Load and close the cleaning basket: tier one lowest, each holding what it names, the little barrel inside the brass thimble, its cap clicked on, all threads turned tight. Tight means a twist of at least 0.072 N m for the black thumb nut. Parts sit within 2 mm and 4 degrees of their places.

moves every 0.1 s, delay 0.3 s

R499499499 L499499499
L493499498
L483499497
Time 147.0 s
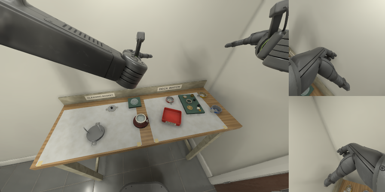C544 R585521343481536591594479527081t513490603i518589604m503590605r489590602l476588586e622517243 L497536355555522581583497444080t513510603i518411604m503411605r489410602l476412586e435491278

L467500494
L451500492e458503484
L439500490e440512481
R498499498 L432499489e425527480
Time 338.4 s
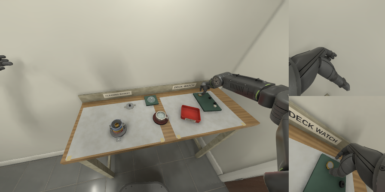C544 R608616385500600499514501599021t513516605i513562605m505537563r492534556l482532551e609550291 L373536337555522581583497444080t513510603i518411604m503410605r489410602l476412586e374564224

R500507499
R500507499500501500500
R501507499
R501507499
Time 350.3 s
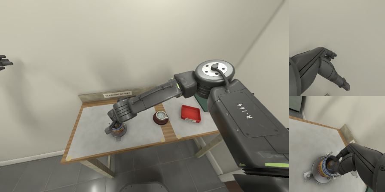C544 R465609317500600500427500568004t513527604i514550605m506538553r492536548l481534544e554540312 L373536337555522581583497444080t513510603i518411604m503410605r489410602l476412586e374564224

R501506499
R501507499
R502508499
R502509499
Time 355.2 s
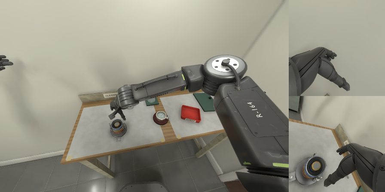C544 R468602326500600500427500568081t512490603i520589604m505589606r492534556l482533550e558536311 L373536337555522581583497444080t513510603i518411604m503410605r489410602l476412586e374564224

R516497535511500509500t500511500i500489500m500488500
R520500545515500510500t500512500i500489500m500488500
R522503552516500510500t500514500i500488500m500488500e526520499
R522510555509500504500t500506500i500488500m500488500e514510499
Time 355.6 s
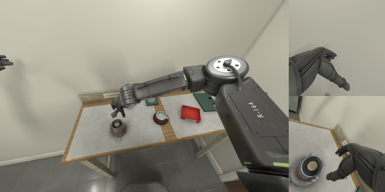C544 R469602330497600503427496568061t513504605i520577605m505579605r492534556l482533550e560537312 L373536337555522581583497444080t513510603i518411604m503410605r489410602l476412586e374564224

R521516556498500497500t500504500i500495500m500495500
R518521552489501491500t500503500i500496500m500495500
R515524546486501490500m500496500
R511523534488501492500t500503499i500497499m500497499
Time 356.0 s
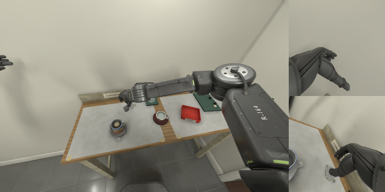C544 R475603347487598518428478566034t513517605i520563605m505565605r492534556l482533550e569542311 L373536337555522581583497444080t513510603i518411604m503410605r489410602l476412586e374564224

R508520523491500495500t500500499i500499500m500499500
R505513512t500501500m500499500
hold
Rt500500501
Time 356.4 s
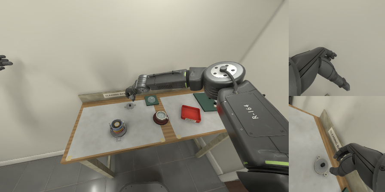C544 R480611363498600505427495568027t513520604i520559605m505559605r492534556l482533550e562542312 L373536337555522581583497445080t513510603i518411604m503410605r489410602l476412586e374564224

hold
hold
hold
hold
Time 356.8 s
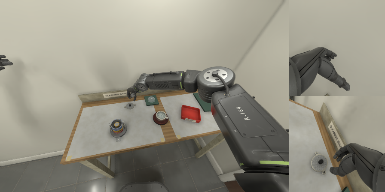C544 R481614366500600500427500568026t513520605i520559605m505558605r492534556l482533550e559546313 L373536337555522581583497444080t513510603i518411604m503410605r489410602l476412586e374564224

R497502493
R493505488
R489509483
R489512483
R491514486
R495515490
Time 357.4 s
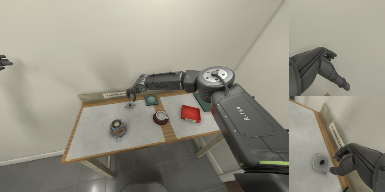C544 R480615364500600500427500568026t512520605i520559605m505558605r492534556l482533550e559545313 L373536337555522581583497444080t513510603i518411604m503410605r489410602l476412586e374564224

R498514495
R500513497e498515501
hold
R501504499
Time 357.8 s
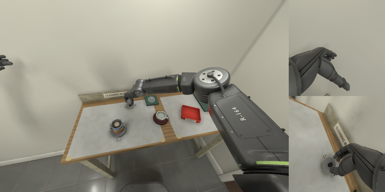C544 R477619360500600500427500568026t512520605i520559605m505558605r492534556l482533550e557547313 L373536337555522581583497444080t513510603i518411604m503410605r489410602l476412586e374564224

R501500499500500500500
hold
hold
hold
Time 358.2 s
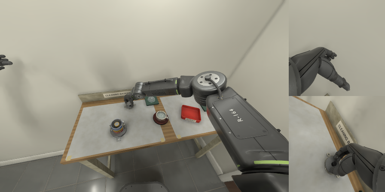C544 R477623360500600500427500568026t512520605i520559605m505558605r492534556l482533550e556550313 L373535337555522581583497444080t513510603i518411604m503410605r489410602l476412586e374564224

hold
Rt500506500i500495500m500495500
hold
Rt500506500i500494500m500495500
Rt500506500i500494500m500495500
Rt500506500i500494500m500495500
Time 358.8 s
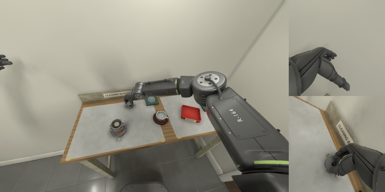C544 R477623360500600500427500568022t513522605i520557606m505556605r492534556l482533550e556550313 L373535337555522581583497444080t513510603i518411604m503410605r489410602l476412586e374564224

Rt500506500i500494500m500495500
Rt500501500i500494500m500499500
hold
Rt500508498i499498499m500497499r500500499
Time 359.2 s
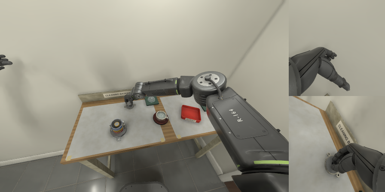C544 R477623360500600500427500568009t513528605i520550606m505551606r492534556l482533550e556550313 L373535337555522581583497444080t513510603i518411604m503410605r489410602l476412586e374564224

Rt501513496i499497498m500494498r500500498l500500498
Rl501500498
Ri499496498r500500497
Rt501510497m500494497l501501498
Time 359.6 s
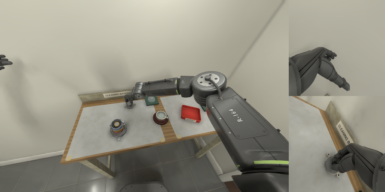C544 R477623360500600500427500568007t512529605i520547606m505550606r492534555l482533550e556550313 L373535337555522581583497444080t513510603i518411604m503410605r489410602l476412586e374564224

Rr500500498l500500498
Rr500500498
Rr500500498l500500498
Rt501511496r500500498
Rr500500498l500501498
R501498499i499495498r500500498
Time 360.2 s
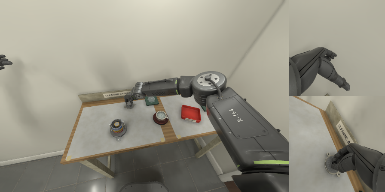C544 R477623360500600500427500568006t513530605i520547605m505550606r492534551l482533546e556550313 L373535337555522581583497444080t513510603i518411604m503410605r489410602l476412586e374564224

R501491499m499493497
R501481499r500501498l500501499
R502466497504501502500t502512496
R501454494508501505500m500493497l500501499
R500447486512501509500
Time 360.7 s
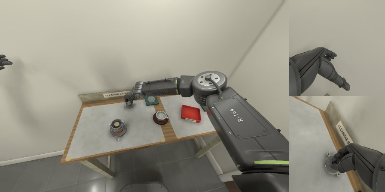C544 R477621360500600500427500568006t513530605i520547605m505550606r492534549l482534544e556549313 L373535337555522581583497444080t513510603i518411604m503410605r489410602l476412586e374564224

R498448478515502511500r499501499
R495457464516502513500t501513496i499494498
R491467454515503513500
R488480445507502509500r500501500e511505499
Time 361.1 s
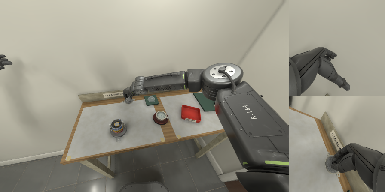C544 R476607358494599510428489569006t513530605i520547605m505550605r492535547l482535543e562542312 L373535337555522581583497444080t513510603i518411604m503410605r489410602l476412586e374564224

R486490441498503502500
R485500441489502495500
R485506444484502490500
R486509448483502488500
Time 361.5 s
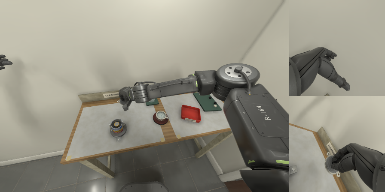C544 R473596343482595524433471568005t513531605i521547605m505550606r491536547l482535543e570542311 L373535337555522581583497444080t513510603i518411604m503410605r489410602l476412586e374564224

R488511453485502488500e466489501
R491511462489501491500
R494508473493501494500
R497505485
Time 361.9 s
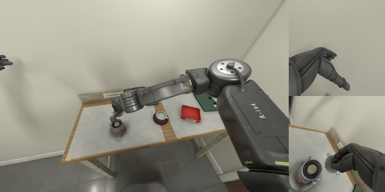C544 R468598325492599508433489573005t513531605i521547605m505550606r492536547l482535543e562539312 L373536337555522581583497444080t513510603i518411604m503410605r489410602l476412586e374564224

hold
hold
hold
hold
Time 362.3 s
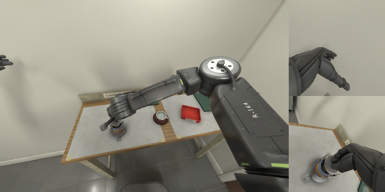C544 R466601316499600500433499574005t513531605i521547605m505550606r492536547l482535543e555537312 L373536337555522581583497444080t513510603i518411604m503410605r489410602l476412586e374564224

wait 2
R501500499500500499500
R501502499
R500504498
R500505498
R501505499
R501505499
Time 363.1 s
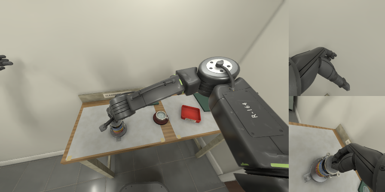C544 R466602316500600500433500574005t513531605i521547605m505550606r492536547l482535543e554538312 L373536337555522581583497444080t513510603i518411604m503410605r489410602l476412586e374564224

R501505499
R501505499
R501506499
R501506499
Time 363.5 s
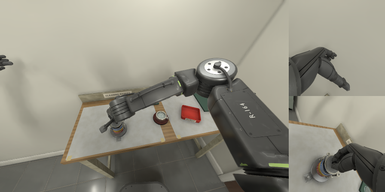C544 R466604316501600500433500574005t513531605i521547605m505550606r492536547l482535543e554539312 L373536337555522581583497444080t513510603i518411604m503410605r489410602l476412586e374564224

R501505499
R501505499
R501504499
hold
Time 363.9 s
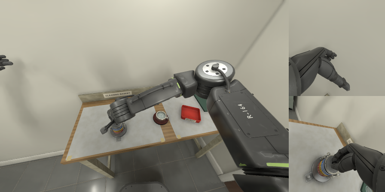C544 R466606316501600500433500574005t513531605i521547605m505550606r492536547l482535543e553540312 L373536337555522581583497444080t513510603i518411604m503410605r489410602l476412586e374564224

hold
Rt501510497i498496499m500494498
Rt500503499i499499499m500498499
Rt500499500i500501500m500501500
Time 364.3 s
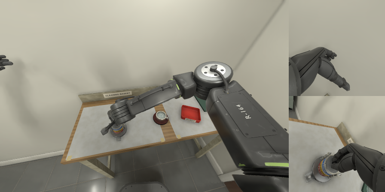C544 R466607316500600500433500574005t513531605i521547605m505550605r492536547l482535543e553541312 L373536337555522581583497444080t513510603i518411604m503410605r489410602l476412586e374564224

Rt500499500i501501500
Rt500498500i501502500m500502500
Rt500498500i500503500m500503500
Rt500493500i500506500m500506500r500499501l500499501
Rt500490500i499508500m500507500l500500502
Rt500489499m500505500r500498505l500499503
Rt500491499r500499503l501498505
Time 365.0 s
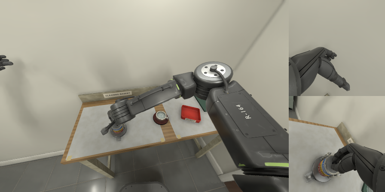C544 R466607316500600500433500574010t513528605i521550605m505553606r492536547l482535543e553541312 L373536337555522581583497444080t513510603i518411604m503410605r489410602l476412586e374564224

Rt500494499m501502500r500499506
Rt499500500i500501500l500500502
Rt500503501r500500504l500500501
Rt500504501l500500501
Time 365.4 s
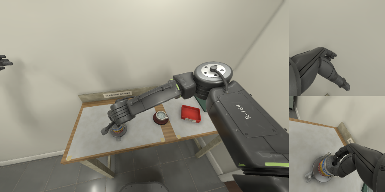C544 R466607316500600500433500574027t513518604i520557605m505558605r492534551l482533547e553541312 L373536337555522581583497444080t513510603i518411604m503410605r489410602l476412586e374564224

Rr500500501l501499502
Rt500501500
Rt500506499i499498500m499497499
Rt501511498i499496500m499495499r500500497l500500498
Rt501513497i499494499m499494498
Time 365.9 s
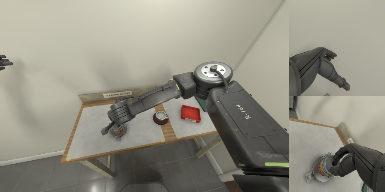C544 R466607316501600500433500574027t513519605i520557605m506559605r492534555l482533550e553541312 L373536337555522581583497444080t513510603i518411604m503410605r489410602l476412586e374564224

R501495499i500496499m500495499l501500498
R502486499t499493501i501504500m500503501r500500502l500500501
R510474502502501503500t499490502r500500502
R525466508505503506500t499490502i500505501e530481495
R543466513509505509500t500496501r500500501l500500501
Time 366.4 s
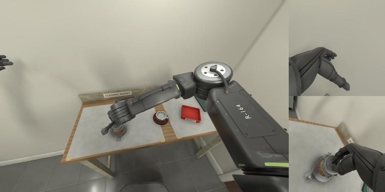C544 R466607316501600500433500574011t513530602i519552604m505554604r492534553l482533548e553541312 L373536337555522581583497444080t513510603i518411604m503410605r489410602l476412586e374564224

R557474518513507510500
R565483520515508511500
R569491522517509511500t500501500e574514480
R570495522518509510500e573518473
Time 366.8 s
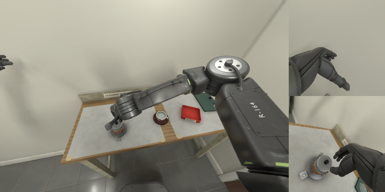C544 R472598318495600505435493576025t512520604i520558605m505558605r492534555l482533549e562536311 L373536337555522581583497444080t513510603i518411604m503410605r489410602l476412586e375564224

R569498522519510509500e568520469
R569500522519511507500
R568500522519512505500
R568501522516512502500
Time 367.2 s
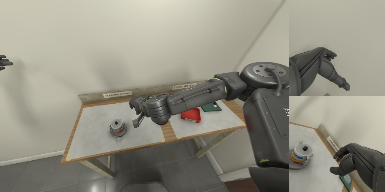C544 R493594326484596524445471578025t513521605i520558605m505558605r492534555l482533550e587539305 L373536337555522581583497444080t513510603i518411604m503410605r489410602l476412586e374564224

R568501523512512499500e544512457
R568501524508513497500e538504458
R567500525505513496500e533501459
R567499525503513496500e527501461
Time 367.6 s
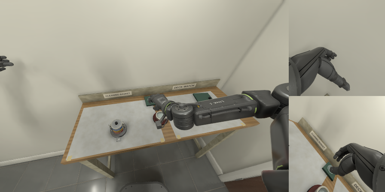C544 R515594335482587546458451576024t513521605i520558605m505558605r492534555l482533550e607548292 L373536337555522581583497444080t513510603i518411604m503410605r489410602l476412586e374565224

R567499524501513496500e523500463
R568499524501513497500 L501499499
R568499524501513497500
R567499525501513497500
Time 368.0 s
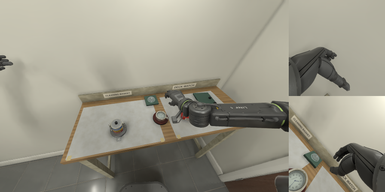C544 R538593344492584554467447578024t513521605i520558605m505558605r492534555l482533550e619548278 L373536337555522581583497444080t513510603i518411604m503410605r489410602l476412586e374564224

R567499525500513497500
R567499526497513498500
R568499526492512499500
R568500526487512501500e501492494
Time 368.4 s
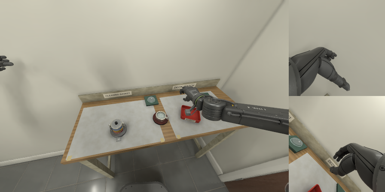C544 R561594352503583555477447582024t513521605i520558605m505558605r492534555l482533550e625550267 L373536337555522581583497444080t513510603i518411604m503410605r489410602l476412586e374564224

R568502526483511503500e498489503
R567505527481511505500e495486511
R567509527480510506500
R566514527479510507500
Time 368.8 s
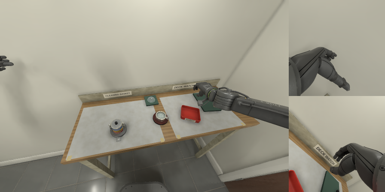C544 R584594361511587547488454588024t513521605i520558605m505558605r492534555l482533550e627550261 L373536337555522581583497444080t513510603i518411604m503410605r489410602l476412586e374564224

R565520526479509507500e484496534
R560525525481509508500
R553530522484508507500
R542530517488506506500
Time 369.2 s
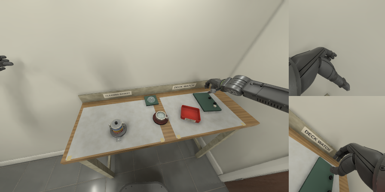C544 R606597370510596525501475597024t513521605i520558605m505558605r492534555l482533550e625545266 L373536337555522581583497445080t513510603i518411604m503410605r489410602l476412586e374564224

R529525512492504504500
R517517506495502502500
R508509502
hold
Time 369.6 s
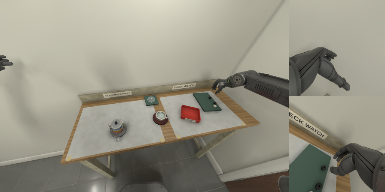C544 R625606377502600504512495599024t513521605i520558605m505558605r492534555l482533550e618547278 L373536337555522581583497445080t513510603i518411604m503410605r489410602l476412586e374564224

hold
hold
hold
hold
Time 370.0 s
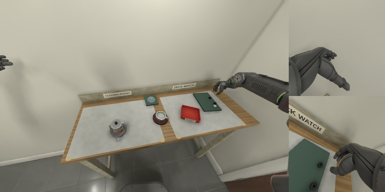C544 R629610378500600500513500599024t513521605i520558605m505558605r492534555l482533550e615550283 L373536337555522581583497444080t513510603i518411604m503410605r489410602l476412586e374564224

R499499499
hold
R499499499
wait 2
Rt500499500i500501500m500499500
Rt500492501i499509502m500493497
Rt500484502i497517502m499484482
Rt500475500i495525499m500479466
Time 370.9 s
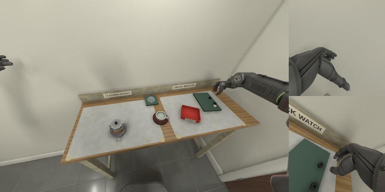C544 R629611378501600500514500599024t513521605i520558605m505558605r492534555l482533550e615550283 L373536337555522581583497444080t513510603i518411604m503410605r489410602l476412586e374564224

Rt500475498i496522497m501486464
Ri495515497m501495475
Ri497507498m500499491
Rm500500496
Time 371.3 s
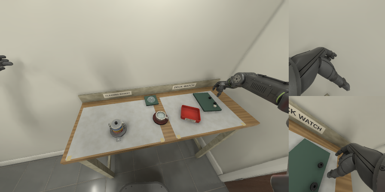C544 R629611378501600500513500599043t512502606i516578607m505538580r492534555l482533550e615550283 L373536337555522581583497444080t513510603i518411604m503410605r489410602l476412586e374564224

hold
R499500499t500509501i500494501
R498501498t500515501i500488501
R497502498t500515501i500489501
R497502498t500512500i500488500
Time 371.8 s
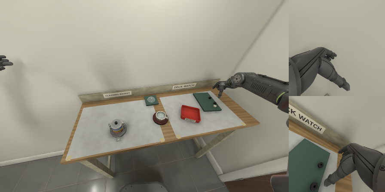C544 R629611378501600500513500599060t512490603i513589604m505536563r492534555l482533550e615550283 L373536337555522581583497444080t513510603i518411604m503410605r489410602l476412586e374564224

R497502498t500512500i500487500
R496502498t500513500i500487500
R496502498t500511500i500488500
R496502498t500502500i500497500
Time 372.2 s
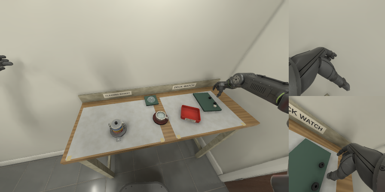C544 R628611378501600500513500599038t513505605i513576605m505536563r492534555l482533550e615550283 L373536337555522581583497444080t513510603i518411604m503410605r489410602l476412586e374564224

R497502498t500497500i500499500
R497502498t500502500i500497500
R497502498
R497502498t501509499i501492499m500500498r500500498l500500499
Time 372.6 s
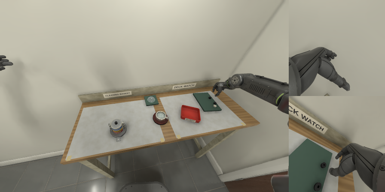C544 R627612378501600500513500599019t512518605i513562605m505536562r492534555l482533550e615550283 L373536337555522581583497444080t513510603i518411604m503410605r489410602l476412586e374564224

R497502498t500501500i500499500m500501500r499500500l500500501
R496502498t500500499r500500501
R496503498t499498500m500500501r500500501l500500501
R497503498t500499500
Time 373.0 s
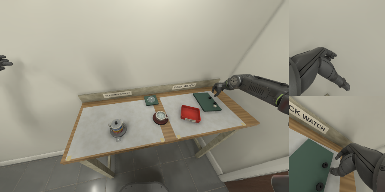C544 R626613378501600500514500599016t513519605i513559605m505536562r492534555l482533550e616550283 L373536337555522581583497444080t513510603i518411604m503410605r489410602l476412586e374564224

R497503498
R497503498
R496506498
R495510497500501501500
